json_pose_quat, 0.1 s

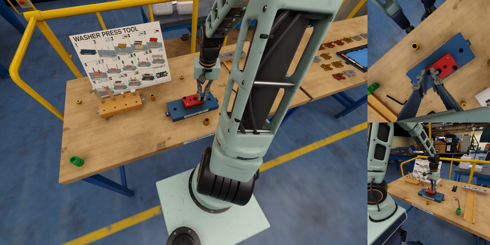R 407 -134 98, 0 1 -100, 38 92 0, 11. Base. Camera -15 112 625, 50 -18 -85, -34 -94 0
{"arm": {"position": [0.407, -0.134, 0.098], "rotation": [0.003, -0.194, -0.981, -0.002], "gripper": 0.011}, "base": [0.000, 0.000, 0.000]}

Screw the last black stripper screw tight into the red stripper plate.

{"arm": {"position": [0.407, -0.134, 0.093], "gripper": 0.007}}
